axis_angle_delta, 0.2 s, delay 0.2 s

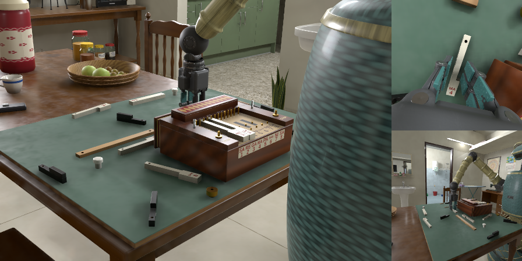R 745 -267 43, 0 -1 -100, -100 4 0, 30. Base. Camera -169 682 508, 64 -68 -36, -72 -70 3

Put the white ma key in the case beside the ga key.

position: 0.0 0.0 -0.3; rotation: 0.19 -0.97 0.15 0.1; gripper: 0.7
base: 0.0 0.0 0.0
